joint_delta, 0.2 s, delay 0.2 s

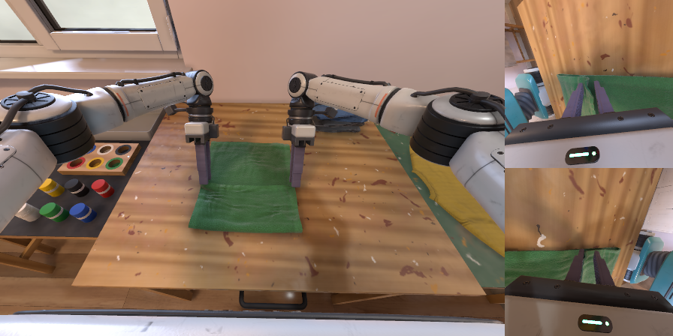R joints 86 12 -101 50 114 -104 -52, 464 -121 861, -53 0 -85, -85 0 53, 24. L joints 85 14 -99 49 111 -105 -55, 470 147 861, -53 0 -85, 85 0 -53, 27. Torso joints 341. Base. Camera 147 1 1304, 63 1 -77, 1 -100 0

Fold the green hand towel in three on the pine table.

R528449511389465488444506 L529451511388465492439499 B500500500
